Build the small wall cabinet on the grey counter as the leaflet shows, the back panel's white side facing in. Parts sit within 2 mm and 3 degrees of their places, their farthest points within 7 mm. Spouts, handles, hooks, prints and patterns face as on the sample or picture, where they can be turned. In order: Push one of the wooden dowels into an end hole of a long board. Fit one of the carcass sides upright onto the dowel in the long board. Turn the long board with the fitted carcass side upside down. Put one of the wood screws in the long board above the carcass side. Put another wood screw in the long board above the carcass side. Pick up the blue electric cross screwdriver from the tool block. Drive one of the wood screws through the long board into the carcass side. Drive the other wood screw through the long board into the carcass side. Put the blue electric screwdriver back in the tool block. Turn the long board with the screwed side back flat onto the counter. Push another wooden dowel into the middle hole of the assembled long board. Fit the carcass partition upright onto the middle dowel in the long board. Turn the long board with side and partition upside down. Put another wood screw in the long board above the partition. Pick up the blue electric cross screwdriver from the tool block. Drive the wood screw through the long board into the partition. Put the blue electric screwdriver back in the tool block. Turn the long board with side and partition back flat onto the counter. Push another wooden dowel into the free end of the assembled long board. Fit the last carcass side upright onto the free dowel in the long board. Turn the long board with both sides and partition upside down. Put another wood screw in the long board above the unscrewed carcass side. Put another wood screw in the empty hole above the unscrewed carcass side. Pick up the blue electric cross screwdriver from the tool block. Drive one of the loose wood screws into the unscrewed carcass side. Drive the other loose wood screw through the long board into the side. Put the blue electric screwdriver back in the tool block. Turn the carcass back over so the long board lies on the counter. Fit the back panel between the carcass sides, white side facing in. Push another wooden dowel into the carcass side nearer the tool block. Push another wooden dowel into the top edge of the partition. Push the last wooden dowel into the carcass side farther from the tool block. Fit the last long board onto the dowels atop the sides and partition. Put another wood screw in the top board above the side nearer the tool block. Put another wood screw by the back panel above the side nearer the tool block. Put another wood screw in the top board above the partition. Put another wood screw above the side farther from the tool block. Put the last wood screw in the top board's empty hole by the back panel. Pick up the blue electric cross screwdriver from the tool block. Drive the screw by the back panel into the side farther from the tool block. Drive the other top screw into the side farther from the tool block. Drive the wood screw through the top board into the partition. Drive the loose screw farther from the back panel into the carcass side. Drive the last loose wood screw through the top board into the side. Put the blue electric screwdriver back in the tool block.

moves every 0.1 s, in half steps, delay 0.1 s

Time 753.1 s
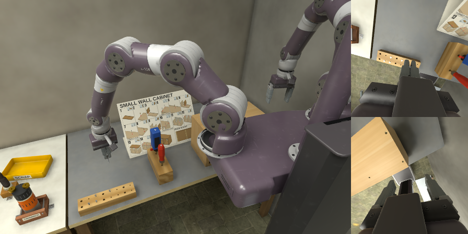C535 R619635476500600500600500507080e620522436 L428663417491599513587501549006e467547394

L596430562501488498500
L598434560500488498500
L603436557500488498500
L606442552501488498500
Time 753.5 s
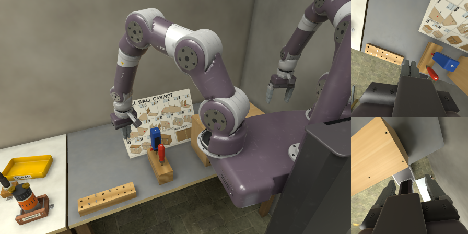C535 R619635476500600500600500507080e620522436 L448648431490599512582501557006e483532401

L610448551501488498500
L613456548501490498500
L618464542501490498500
L623476539500488498500
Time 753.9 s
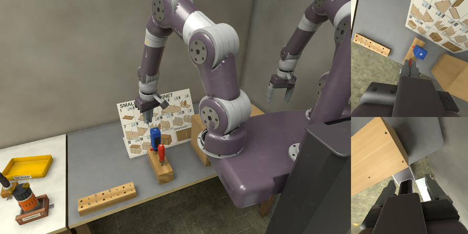C535 R619635476500600500600500507080e620522436 L471637441489599511577501564006e500521405

L624490535500488498500
L625502530501488498500
L626514526501488498500
L627526520501488498500
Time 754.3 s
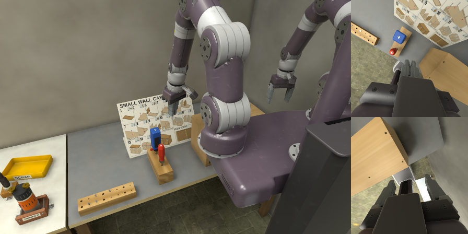C535 R619635476500600500600500507080e620522436 L498634449488599510570501571006e516518408

L623534514501490498500
L613536507501490498500
L596534503501492498500
L570528499501494498500
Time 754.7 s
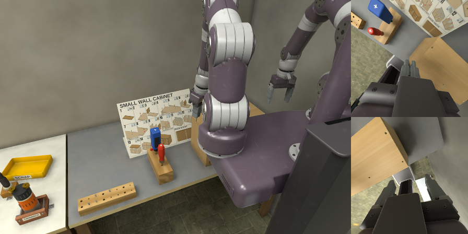C535 R619635476500600500600500507080e620522436 L524641452487599509564501577006e531523412

L545518497501496498500
L520508499
hold
L500500498
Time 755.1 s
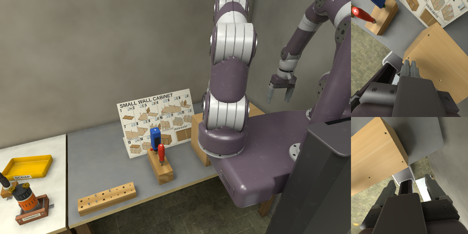C535 R619635476500600500600500507080e620522436 L535645452487599510562500579006e537527414

hold
hold
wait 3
L497498497
hold
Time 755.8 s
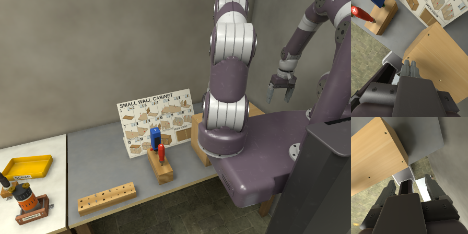C535 R619635476500600500600500507080e620522436 L535645452487599510562500579006e537527414

hold
hold
L499514496
L499528496
L500528498
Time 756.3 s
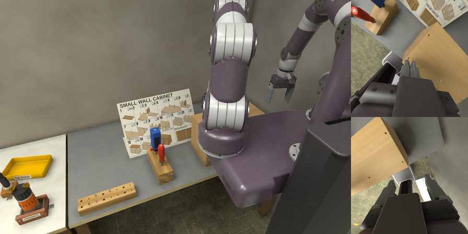C535 R619635476500600500600500507080e620522436 L534646452487599509562500579006e537527415

L500522498
L498516499
L496510499
L496508499
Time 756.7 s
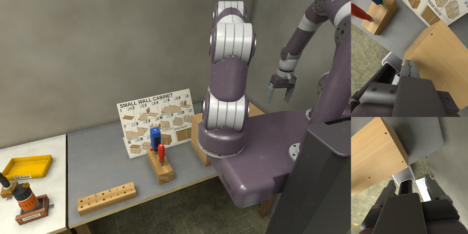C535 R619635476500600500600500507080e620522436 L534652452487599509562500579006e537532417

L496508499
L498506499
L499506496
hold
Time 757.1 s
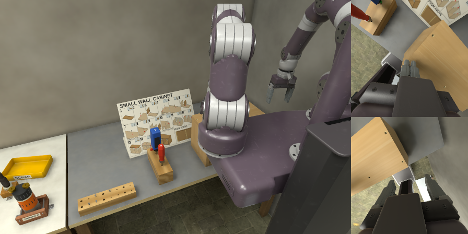C535 R619635476500600500600500507080e620522436 L534654452487599510562500579006e537533418

hold
hold
L500504498
L501510498
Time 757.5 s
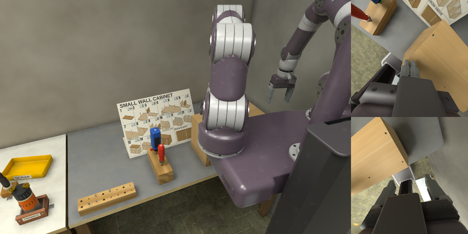C535 R619635476500600500600500507080e620522436 L534655452487599510562500579006e537534418

L501512496
L499512496
hold
hold
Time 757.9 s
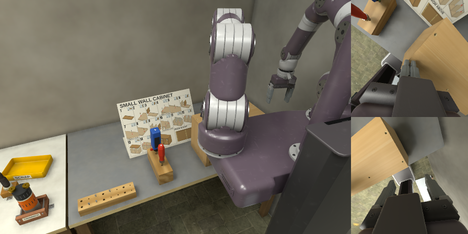C535 R619635476500600500600500507080e620522436 L534657452487599510562500579006e537536419

L500500498
hold
L500500498500500500514
hold
hold
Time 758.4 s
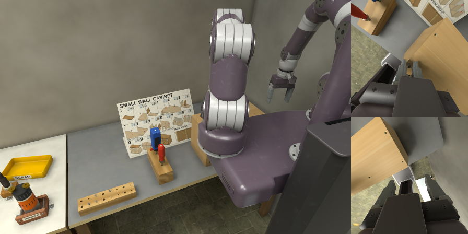C535 R619635476500600500600500507080e620522436 L534657452487599509562500579020e537537419

hold
hold
hold
L497488497
